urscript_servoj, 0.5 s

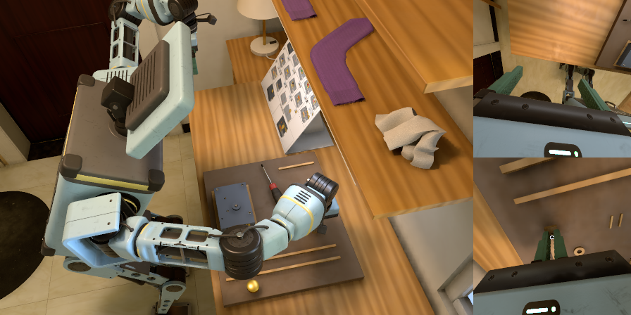R joints 127 25 -109 70 -78 77 -51, 626 -187 45, 0 0 -100, -100 -5 0, 9. L joints 28 111 40 122 129 -107 46, 316 365 324, 0 0 -100, 0 -100 0, 110. Torso joints 360. Base. Camera 383 -764 1152, 2 63 -78, 99 -13 -7
servoj([2.2178, 0.4377, -1.9089, 1.2163, -1.3663, 1.3395, -0.8872]) # right
rq_move(235) # right
servoj([0.4933, 1.9292, 0.6936, 2.1370, 2.2509, -1.8669, 0.8081]) # left
rq_move(0) # left
set_torso([0.360])
set_base([0.000, 0.000, 0.0000])

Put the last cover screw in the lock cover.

servoj([2.2537, 0.4482, -1.8936, 1.2371, -1.3543, 1.3761, -0.8787]) # right
rq_move(244) # right
servoj([0.4957, 1.9278, 0.6941, 2.1380, 2.2519, -1.8688, 0.8092]) # left
